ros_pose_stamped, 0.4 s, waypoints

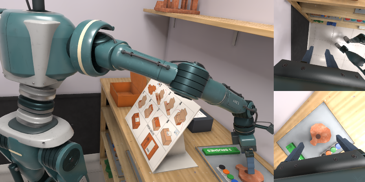R 232 -754 897, 6 -30 -95, -98 -19 0, 109. L 433 275 1068, 19 -5 -98, -80 -59 -13, 40. Base. Camera -571 -624 1408, 86 35 -37, 41 -91 8
right_pose: {position: {x: 0.2320, y: -0.7538, z: 0.8970}, orientation: {x: 0.762, y: -0.629, z: 0.119, w: 0.096}}
right_gripper: {position: 0.1091}
left_pose: {position: {x: 0.4331, y: 0.2751, z: 1.0679}, orientation: {x: -0.886, y: 0.453, z: -0.096, w: 0.022}}
left_gripper: {position: 0.0399}
base: {forward: 0.0000, left: 0.0000, turn_left: 0.000}

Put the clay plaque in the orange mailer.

right_pose: {position: {x: 0.2319, y: -0.7718, z: 0.8438}, orientation: {x: 0.763, y: -0.629, z: 0.119, w: 0.096}}
left_pose: {position: {x: 0.4331, y: 0.2748, z: 1.0682}, orientation: {x: -0.886, y: 0.453, z: -0.096, w: 0.022}}
base: {forward: 0.0001, left: 0.0001, turn_left: 0.000}
